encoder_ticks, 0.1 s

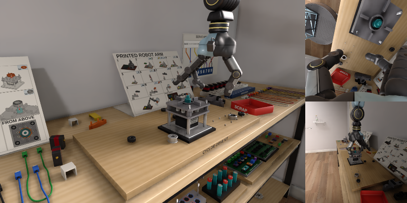R joints -25 56 2 127 26 -4 -24, 479 212 155, 3 1 -100, 91 42 3, 64, tips 0 -51 176, 30 123 159, 0 36 165, -30 125 157. Torso joints 858. Camera 73 726 293, 80 -53 -29, -55 -83 -1
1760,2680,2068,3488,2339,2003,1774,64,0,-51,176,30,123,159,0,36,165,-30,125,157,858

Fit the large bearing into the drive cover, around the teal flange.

1838,2706,2078,3512,2235,1959,1692,51,0,-40,164,30,125,157,0,33,160,-30,124,157,857
